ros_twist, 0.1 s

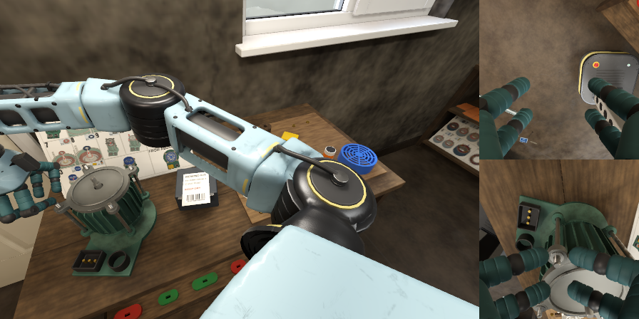R 557 -107 188, -12 -11 -99, 67 -74 0, 16, tips 18 -16 109, 19 16 109, -19 15 109, -19 -16 109. L 303 401 241, 0 0 -100, 0 -100 0, 56, tips 19 36 131, 19 -36 131, -19 -37 131, -19 36 131. Base. Head -62 45. Camera 92 -69 562, 33 -63 -70, -89 -47 0

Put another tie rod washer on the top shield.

right_twist: {linear: {x: -0.138, y: -0.181, z: 0.052}, angular: {x: 0.06, y: -0.06, z: 0.08}}
right_gripper: {position: 0.016}
right_thumb: {thumb_x: 0.000, thumb_y: 0.000, thumb_z: 0.000}
right_index: {index_x: 0.000, index_y: 0.000, index_z: 0.000}
right_middle: {middle_x: 0.000, middle_y: 0.000, middle_z: 0.000}
right_ring: {ring_x: 0.000, ring_y: 0.000, ring_z: 0.000}
left_twist: {linear: {x: 0.000, y: 0.000, z: 0.000}, angular: {x: 0.00, y: 0.00, z: 0.00}}
left_gripper: {position: 0.056}
left_thumb: {thumb_x: 0.000, thumb_y: 0.000, thumb_z: 0.000}
left_index: {index_x: 0.000, index_y: 0.000, index_z: 0.000}
left_middle: {middle_x: 0.000, middle_y: 0.000, middle_z: 0.000}
left_ring: {ring_x: 0.000, ring_y: 0.000, ring_z: 0.000}
cmd_vel: {linear: {x: 0.000, y: 0.000}, angular: {z: 0.00}}
head: {pan: 0.00, tilt: 0.00}
